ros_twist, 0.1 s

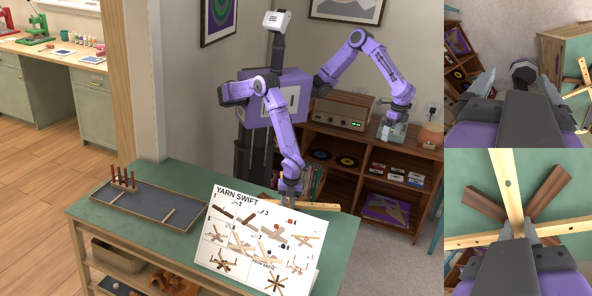R 529 -130 70, 0 1 -100, -39 -92 -1, 27. L 464 390 302, 0 0 -100, 34 -94 0, 94. Base. Camera 1639 -832 1075, -82 29 -50, 32 95 3

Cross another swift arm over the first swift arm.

right_twist: {linear: {x: 0.013, y: -0.002, z: -0.010}, angular: {x: 0.00, y: 0.00, z: 0.00}}
right_gripper: {position: 0.016}
left_twist: {linear: {x: 0.000, y: 0.000, z: 0.000}, angular: {x: 0.00, y: 0.00, z: 0.00}}
left_gripper: {position: 0.094}
cmd_vel: {linear: {x: 0.000, y: 0.000}, angular: {z: 0.00}}
